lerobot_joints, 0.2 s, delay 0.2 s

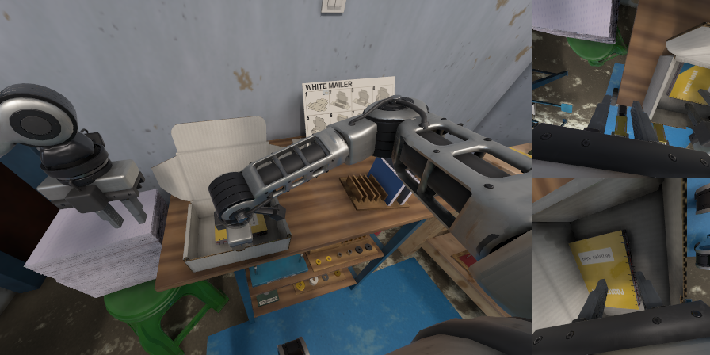R joints 88 18 -105 115 -117 80 13, 385 -20 882, 32 -1 -95, -95 2 -32, 45. L joints 98 51 -91 116 97 -92 64, 391 188 993, 0 0 -100, -2 -100 0, 33. Torso joints 408. Base. Head -15 42. Camera 121 -21 1288, 72 -19 -67, -26 -97 0
{"right_j1.pos": 88.5, "right_j2.pos": 18.4, "right_j3.pos": -105.2, "right_j4.pos": 115.4, "right_j5.pos": -117.2, "right_j6.pos": 80.3, "right_j7.pos": 13.4, "right_grip.pos": 41, "left_j1.pos": 97.8, "left_j2.pos": 50.8, "left_j3.pos": -91.5, "left_j4.pos": 115.7, "left_j5.pos": 96.6, "left_j6.pos": -92.1, "left_j7.pos": 63.9, "left_grip.pos": 30, "t1.pos": 408.4, "forward.pos": 0.0, "left.pos": 0.0, "turn_left.pos": 0.0, "pan.pos": -14.9, "tilt.pos": 42.0}

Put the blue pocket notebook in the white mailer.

{"right_j1.pos": 88.3, "right_j2.pos": 18.6, "right_j3.pos": -104.7, "right_j4.pos": 115.1, "right_j5.pos": -115.5, "right_j6.pos": 80.1, "right_j7.pos": 12.4, "right_grip.pos": 41, "left_j1.pos": 97.8, "left_j2.pos": 50.8, "left_j3.pos": -91.5, "left_j4.pos": 115.7, "left_j5.pos": 96.6, "left_j6.pos": -92.1, "left_j7.pos": 63.9, "left_grip.pos": 30, "t1.pos": 408.4, "forward.pos": -0.1, "left.pos": 0.0, "turn_left.pos": 0.0, "pan.pos": -14.9, "tilt.pos": 42.0}
